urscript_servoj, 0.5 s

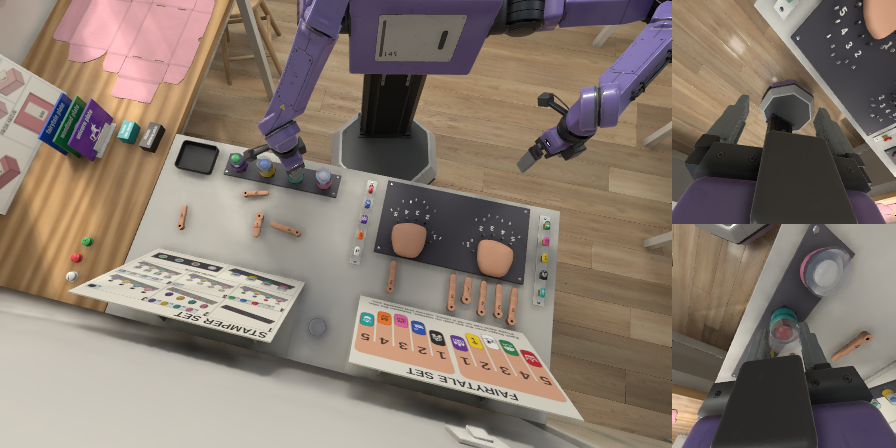R joints 154 -17 -20 127 -153 46 5, 397 -314 70, -1 0 -100, 86 50 -1, 43. L joints 155 72 37 124 74 108 -147, 400 308 165, 0 0 -100, 41 -91 0, 94. Torso joints 649. Base. Camera 826 -157 984, -29 -3 -96, -3 100 -3
servoj([2.6844, -0.2983, -0.3452, 2.2127, -2.6764, 0.8048, 0.0804]) # right
rq_move(140) # right
servoj([2.7000, 1.2639, 0.6373, 2.1675, 1.2915, 1.8887, -2.5735]) # left
rq_move(0) # left
set_torso([0.649])
set_base([0.000, 0.000, 0.0000])

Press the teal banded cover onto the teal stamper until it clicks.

servoj([2.6736, -0.3073, -0.3483, 2.2171, -2.6469, 0.7945, 0.1717]) # right
rq_move(167) # right
set_base([0.000, 0.000, -0.0005])
